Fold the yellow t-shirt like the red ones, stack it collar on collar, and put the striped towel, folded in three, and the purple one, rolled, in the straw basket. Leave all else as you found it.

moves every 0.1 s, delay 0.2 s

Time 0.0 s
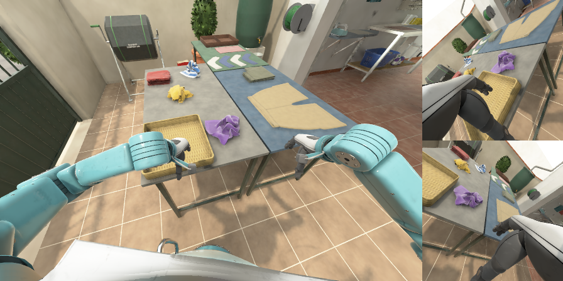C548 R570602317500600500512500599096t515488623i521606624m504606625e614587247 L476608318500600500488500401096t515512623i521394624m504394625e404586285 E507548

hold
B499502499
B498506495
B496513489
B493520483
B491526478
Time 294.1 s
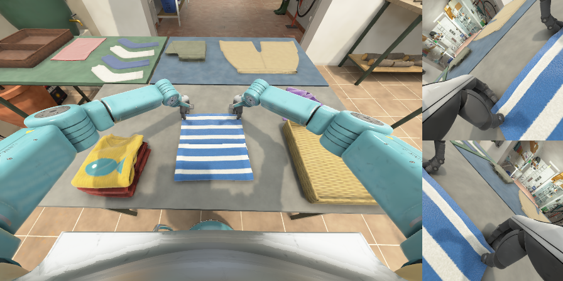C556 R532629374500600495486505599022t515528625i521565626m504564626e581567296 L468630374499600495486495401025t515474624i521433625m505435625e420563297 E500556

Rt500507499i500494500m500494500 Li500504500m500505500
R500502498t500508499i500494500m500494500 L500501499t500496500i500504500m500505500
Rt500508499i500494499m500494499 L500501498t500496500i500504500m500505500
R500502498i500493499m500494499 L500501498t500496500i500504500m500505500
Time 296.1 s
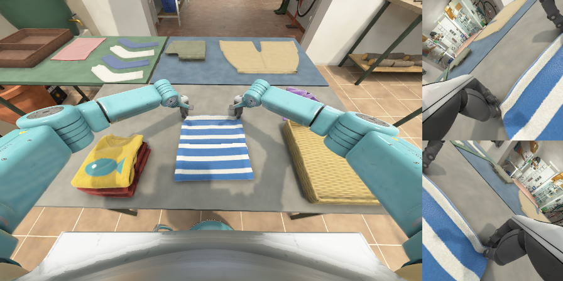C556 R533628371500600495486505599000t515536624i521550626m504548626e583567295 L468628371499600496486496401000t515460625i521449626m505460622e417563296 E500556

R501479489502499501500t505539480 L500479489503501500500i497527485
R500477484503499501500 L501477484503501499500
R501476481503498501500 L501476481503502499500
R501476480503498500500 L501476480503502499500
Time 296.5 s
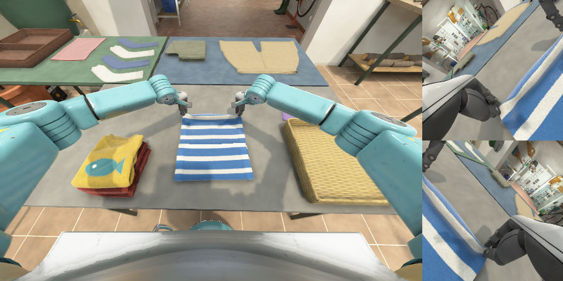C556 R533619368500600499485501599000t515536624i521551626m504548626e589565294 L468619368499600499485499401000t515459624i521449626m505460622e412559296 E500556

R501477478504498500500 L501477478504502499500
R500479476504497501500e520492491 L501479476504503499500
R501481473504497501500i497473485e521493489 L500481473505503499500
R501482471505496501500e521495488 L500482471505504499500
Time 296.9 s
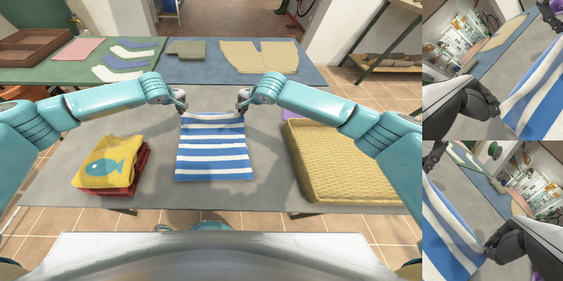C556 R533609359499600505482495598000t515536624i521551626m504548626e597562291 L469610359501600505482505402000t515459624i521449626m505460622e404557293 E500556

R501485470505496501500e520497486 L501485469505504499500e482494489
R500488469505496502500e519498485 L501488469505504499500
R501491468505495502500 L501492468505505499500
R501497466505495501500 L500497466504505499500
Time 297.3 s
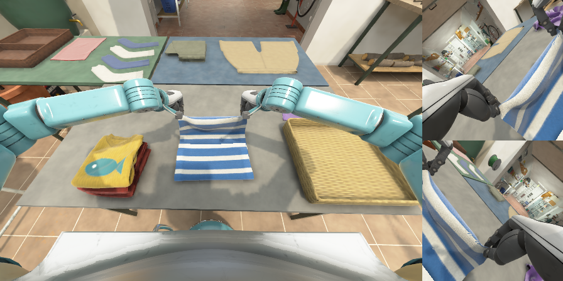C556 R533602347497599512477487596000t515536624i521551626m504548626e606560285 L469602347503599513477513404000t515458624i521449626m505460622e395555288 E500556

R501500467505495501500 L500500467504505499500
R501503467504495501500 L501502467504505498500
R501506468503495502500 L501506468504505498500
R501510469503494502500 L501511469504505499500
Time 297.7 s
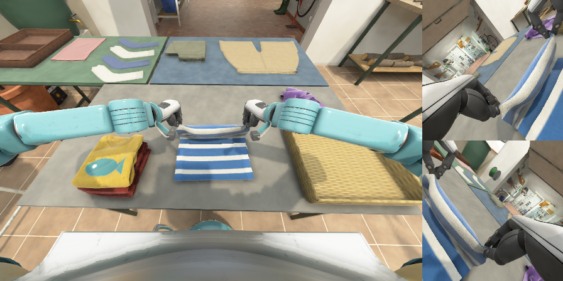C556 R534601333494598520470479593000t515537624i521551626m504548626e613561278 L469601333506598519471520407000t515458624i521449626m505460622e389555282 E500556

R501514471503494501500 L501514471503505499500e490508486
R502516472503495501500 L500515472503505499500e491507486
R501516474503495501500 L500516474503505499500
R501516476502495501500 L501516476502505499500
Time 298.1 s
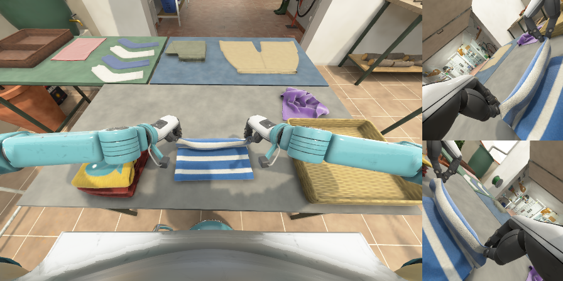C556 R534605320490597524463474589000t515537624i521551626m504548626e619564269 L470605320510596524464526410000t515458624i521449626m505460622e384559275 E500556

R501516479501496501500 L501516479501505499500
R501516483501496501500e506502487 L501516483501504499500
R501516485501496500500e505501490 L500516486501504499500
R501516487501497500500 L500516487501504500500
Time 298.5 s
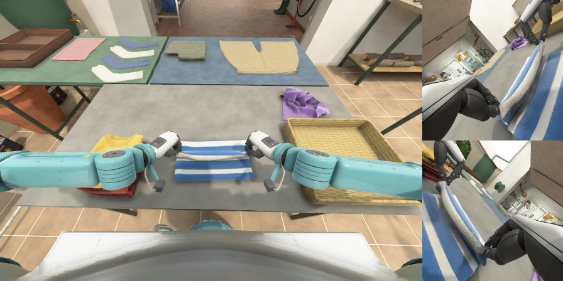C556 R534612311487596526458471586000t515537624i521551626m504548626e623566261 L470612311513596527459529414000t515458624i521449626m505460622e381563269 E500556

R501515487500497500500 L500516487500503500500
R501515488500497501500 L501515487500503500500
R501513490500497501500 L501513490
R501509493500498500500 L500509493500502499500
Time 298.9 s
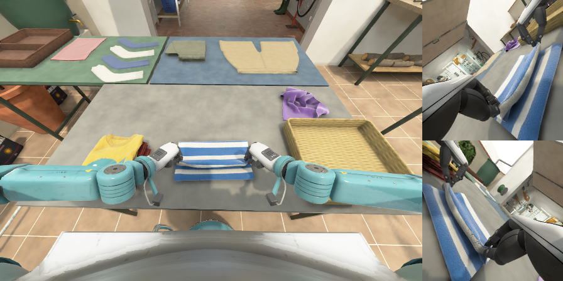C556 R535618305485595527454470584000t515537624i521551626m504548626e624567257 L470618305514595527454530416000t515458624i521449626m505460622e380566265 E500556

R501505496 L500505496
R500502498
L500501500
hold
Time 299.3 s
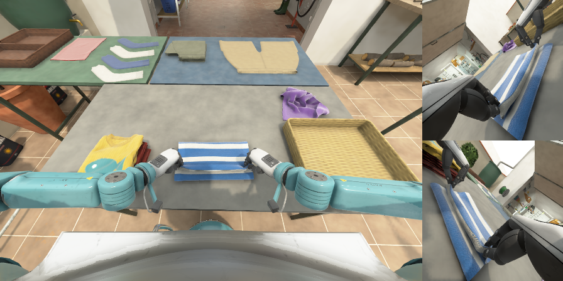C556 R535622302484595526452469582000t515537624i521551626m504548626e625568254 L471622302516595527453531417000t515458624i521449626m505460622e379568262 E500556

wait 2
R500500500498500499500t504534483i497476488m501489493 L500500500498500502500t505468483i497523488m500503498
R500500500496500497500t502517493i499493496m500502497 L500499500496500503500t502486493i499507495m499489502
R499500500493499496500t500496499i500513500m500517500 L501499499493500504500t501509500i500489500m499479504
R499499499492499495500t500488500i500517500m500519500 L501499499492500505500t500519501i499482500m500477504
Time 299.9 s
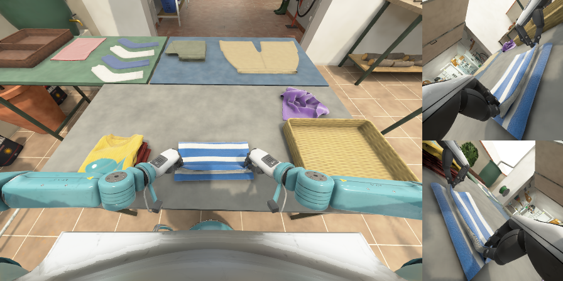C556 R535622302485596525452471583000t515537624i521551626m504548626e625568255 L471622302515596526452530417000t515458624i521449626m505460622e380568263 E500556

R499499499492500495500t499484500i499520499m501517499 L501500499492500505500t500523501i499483499m499479503
R499500499492500495500t500487501i499512499m500510500 L501500499492500505500t500519501i499487498m499480501e506492515
R499500499491500495500t500495501i500504500m500504500 L501500500491500505500t500506500i499492498m499484499
R500500500491500495500i500499500 L501500500491500505500t500499500m499487500
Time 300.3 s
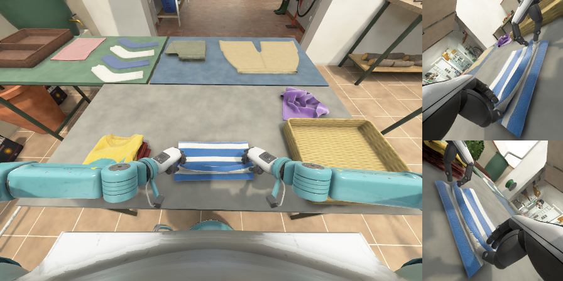C556 R535622302491598515450483585022t515528624i521566626m504566625e623567260 L471622301509598515451518415021t515471624i521433626m505438625e382567267 E500556

R500501500493501496500t500502500 L501500499493500504500m500493500
R499501500494501497500 L500500499494500503500i500502500
R499500499t500501500i500499500 Li500504501m500501501
L500500500499500501500i500505501m500503501
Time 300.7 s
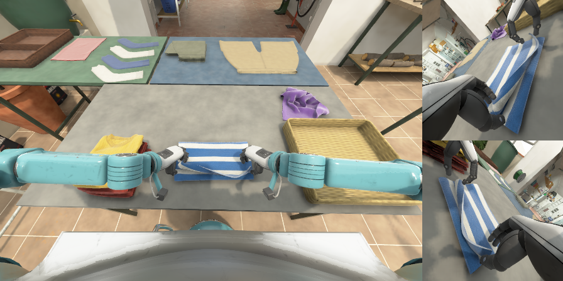C556 R535622301498600503450496586031t515523625i521570625m504570625e620567265 L471622301502600503450504413038t515477624i521424624m503423624e385564273 E500556

Li500505501m501504501
Li500505500m501504500
Li500504500m501504500
Li500503500m500504500
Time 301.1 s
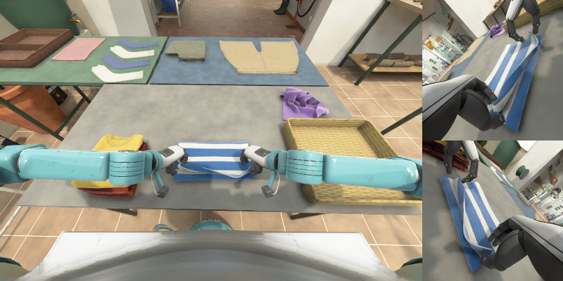C556 R535622301499600500450500587030t515524625i521569625m504570625e620567266 L471622301500600500450500413034t515476624i521428625m504426625e385563275 E500556

R500501497498500499500 L500501497498500501500
R500502493496500497500 L501502493496500502500m500502500
R499502489494499496500 L501503489494500503500m500502500
R499503486492499496500 L501503486492500504500
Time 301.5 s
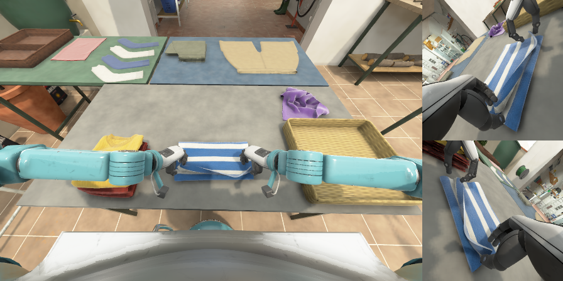C556 R535622300500600499450501587030t515524625i521569625m504570625e620567266 L471622300499600499450499413030t515476624i521432625m504430625e386563275 E500556

R499503484492500496500e494499509 L501503485492501505500i500499500
R500503484493499496500 L501502485493501505500
R499502484494498496500 L500502484494501504500
R499501485494498496500 L500501484494502503500i500499501
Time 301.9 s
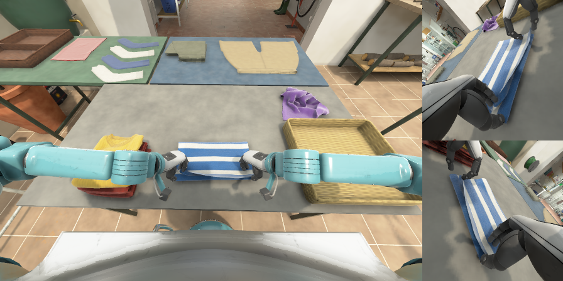C556 R535624294506599489450512586030t515524625i521569625m504570625e617567269 L471624294494599489450488414029t515476624i521432625m504431626e388564277 E500556

R501498487495498497500 L499498486495503503500
R502494491496497497500 L498494490496503503500i500499500
R504488497496496498500 L496489496496504502500m501500500
R506485502497495498500 L495485501497505501500
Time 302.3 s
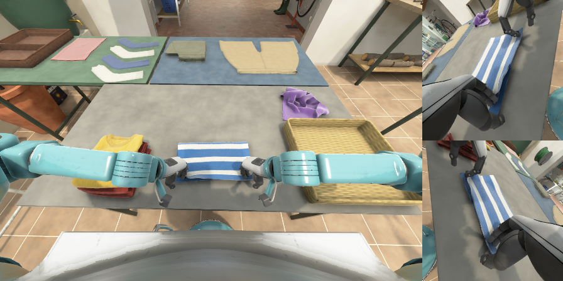C556 R535624288511598481448522583030t515524625i521569625m504570625e616567271 L471624287488598481449478417030t515476624i521431626m504432625e390564279 E500556

R505487504498496499500 L495485503498504501500m501499500
R504491503498497499500 L496490503499503501500
R502495501 L498495502m500499499
hold
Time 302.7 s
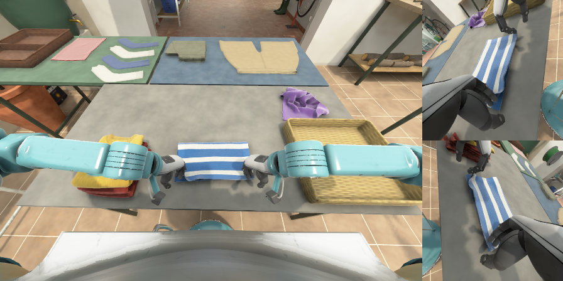C556 R537618287515596478444527578030t515524625i521569625m504570625e617563272 L469618287485596478444473421030t515476624i521431625m505431626e388560280 E500556

Lm499500500
Lm499500500
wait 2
Lt498511500i500489500m500508500
Lt498513500i500487500m501517492
Lm501517492
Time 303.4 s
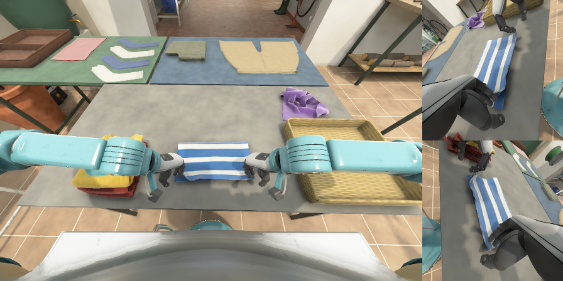C556 R538617288516596477443528577030t515524625i521569625m504570625e617562273 L468617287484596478443473422030t515476624i521430625m504431625e388559280 E500556

Lm501517491
Lm501515489
Lm501514488
Lm501510490
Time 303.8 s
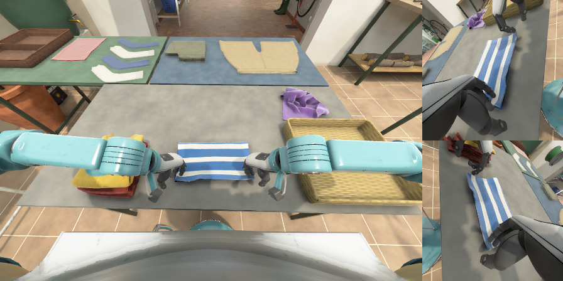C556 R538617288516596477443528577030t515524625i521569625m504570625e617562273 L468617287484596478443473422040t513488624i521418625m505449617e388559280 E500556

Lm500506491
hold
hold
hold
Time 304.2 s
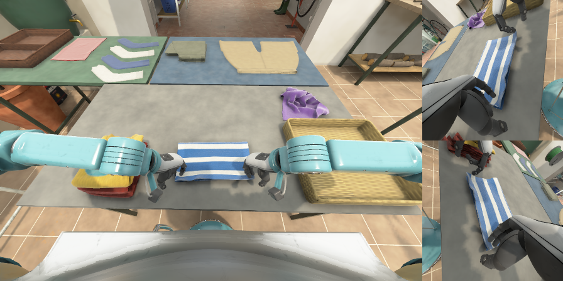C556 R538617288516596477443528577030t515524625i521569625m504570625e617562273 L468617287484596478443473422033t513489624i521418625m506463604e388559280 E500556

hold
R499500502501502500500t500495500i500505500m500505500 L501500501500498500500t502494500i500505500m499462524e502498503
R498501503502503501500 L502501502501497499500m499461524
R495502505503505502500 L505502504503495498500i500505500m499466519
R494502506504508502500 L507502504505493498500t501496500i500505500
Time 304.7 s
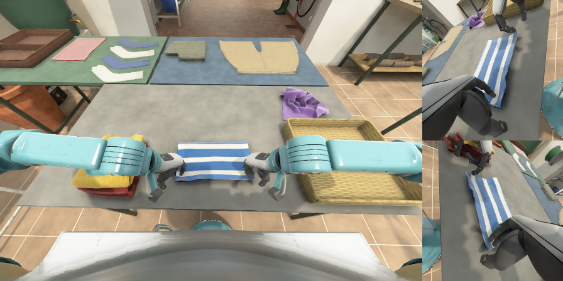C556 R538617288516596477444528578031t515524625i521570625m504570625e617562273 L468617287484596478444473422034t513488624i521418625m505460606e388559280 E500556

R493502507505509502500 L507501505505491498500t500499500i500501500m500498501
R493501507505509503500 L507501506505491498500t501491499i500506499m500503499
R493501507505508503500 L508502506505491497500t500499500i500501500m500499500
R493502507505509502500 L508502506505491497500t500499500
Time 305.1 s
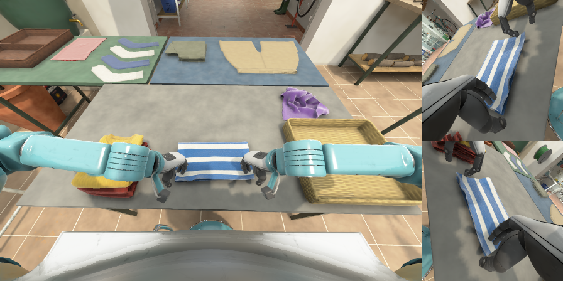C556 R535618290511598481451522585040t515519625i521574625m504575625e615565273 L471617289489598482452479415042t515482624i521424625m504426625e390561281 E500556

R493502506505509502500 L507502506505491498500
R493502505506509503500 L507503505505492498500
R494503504506508503500 L507504503505492498500
R495505503506507502500 L506506502506492498500
